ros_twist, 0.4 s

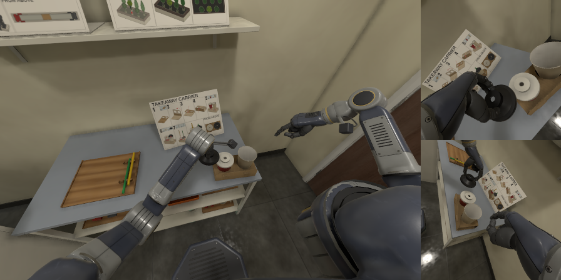R 409 -451 283, 0 0 -100, 72 69 0, 0, tips 33 78 95, 29 110 122, 6 40 64, -10 37 59, -22 37 55. L 486 -107 197, 0 0 -100, -95 32 0, 40, tips 15 -19 125, 24 -73 126, 6 -73 126, -10 -40 62, -21 -39 56. Base. Camera 109 -21 719, 64 -16 -75, -24 -97 0

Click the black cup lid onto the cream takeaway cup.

right_twist: {linear: {x: 0.000, y: 0.000, z: 0.000}, angular: {x: 0.00, y: 0.00, z: 0.00}}
right_gripper: {position: 0.000}
right_thumb: {thumb_x: 0.000, thumb_y: 0.000, thumb_z: 0.000}
right_index: {index_x: 0.000, index_y: 0.000, index_z: 0.000}
right_middle: {middle_x: 0.000, middle_y: 0.000, middle_z: 0.000}
right_ring: {ring_x: 0.000, ring_y: 0.000, ring_z: 0.000}
right_little: {little_x: 0.000, little_y: 0.000, little_z: 0.000}
left_twist: {linear: {x: -0.022, y: -0.239, z: 0.050}, angular: {x: -0.01, y: -0.01, z: -0.02}}
left_gripper: {position: 0.036}
left_thumb: {thumb_x: 0.000, thumb_y: 0.000, thumb_z: 0.000}
left_index: {index_x: 0.000, index_y: 0.000, index_z: 0.000}
left_middle: {middle_x: 0.000, middle_y: 0.000, middle_z: 0.000}
left_ring: {ring_x: 0.000, ring_y: -0.001, ring_z: 0.004}
left_little: {little_x: 0.000, little_y: 0.000, little_z: 0.005}
cmd_vel: {linear: {x: 0.000, y: 0.000}, angular: {z: 0.000}}
